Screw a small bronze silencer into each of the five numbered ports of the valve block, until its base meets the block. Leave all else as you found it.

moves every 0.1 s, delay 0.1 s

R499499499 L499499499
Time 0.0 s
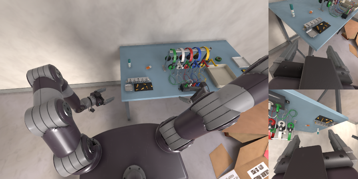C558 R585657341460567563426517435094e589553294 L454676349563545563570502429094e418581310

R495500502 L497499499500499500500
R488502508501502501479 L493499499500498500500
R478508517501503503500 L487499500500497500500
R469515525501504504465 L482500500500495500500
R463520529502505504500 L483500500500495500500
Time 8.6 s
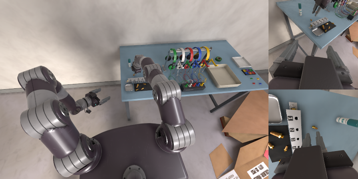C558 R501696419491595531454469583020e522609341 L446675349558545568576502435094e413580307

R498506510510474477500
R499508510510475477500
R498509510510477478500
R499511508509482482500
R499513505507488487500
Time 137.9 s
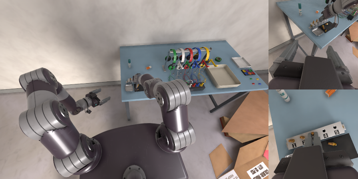C558 R509703405503579562600499497008e525611320 L446677349558545568576502435094e414581306

hold
hold
hold
R501500499500500500522
hold
hold
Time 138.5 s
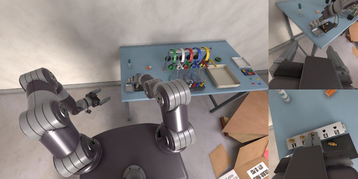C558 R509703405503579562600499497030e525612320 L446677349558545568576502435094e414581306

hold
R500498499498500497500
R501496500494500492500
R501496501490498488500
R500495502485496487500
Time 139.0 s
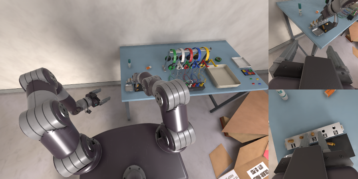C558 R510703406508582557600491497030e523609323 L446677349558545568576502435094e414581306

R500495501482494490500
R501495500481492494500
R502496500482491498500
R501496500484490500500
R500496501485488503500
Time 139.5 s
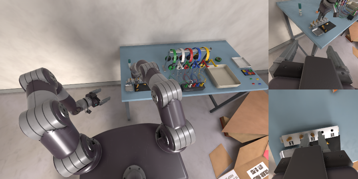C558 R510701406514595529596481518030e519601339 L446677349558545568576502435094e414581306

R500496501485486506500
R500496500487487508500
R500496500490489508500
R500497500494493506500
hold
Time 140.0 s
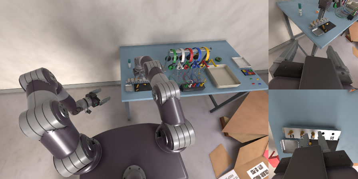C558 R509700407500599511592496538030e523604343 L446677349558545568576502435094e414581306

R501499499500499501500
hold
hold
hold
R501500499499522502470
R500501499499544505500
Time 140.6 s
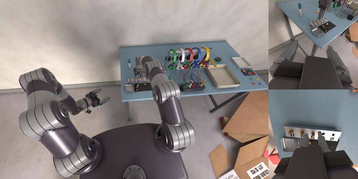C558 R510700407498599510593498538030e525605344 L446677349558545568576502435094e414581306

R500501499499554506500
R501501499499554506500
R501501499499554506500
R501501499499554506500
R501501499499554506500
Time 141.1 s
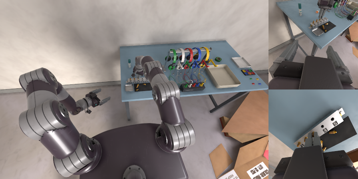C558 R509700407498600510588506453007e525605344 L446677349558545568576502435094e414581306

R501501499499554506500
R501501499499554506500
R502501499499554506500
R502501499499555506500
R502501499499555506500
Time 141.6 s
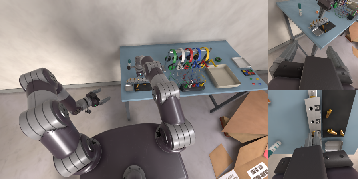C558 R509700407498600509509509401007e525606344 L446677349558545568576502435094e414581306

R502501498499554505500
R502501498499554505500
R502501498499554505500
R502501498499547505510
R501501498500508500507
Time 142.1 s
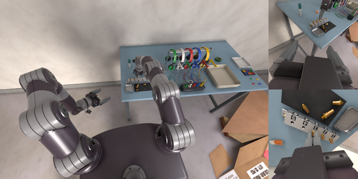C558 R509700407498600510416503446007e525605344 L446677349558545568576502435094e414581306

R501501498501467496500
R500499499501445494500
R501499499501441494500
R501499499501441494500
R501499498501442494500
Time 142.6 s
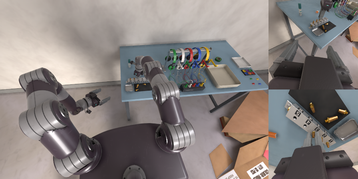C558 R509701407498600509467508406014e525605344 L446677349558545568576502435094e414581306

R501499498501441494500
R500499499501441494500
R500499499501442494500
R501499499501441494500
R501499499501441494500
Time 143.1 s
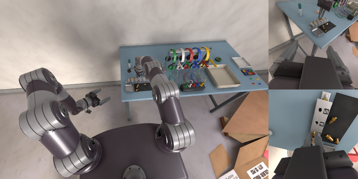C558 R509701407498600509568508427014e524605344 L446677349558545568576502435094e414581306

R501499499501442494500
R500499499501442494500
R500499499501442494500
R501499499501441494500
R501499499501441494500
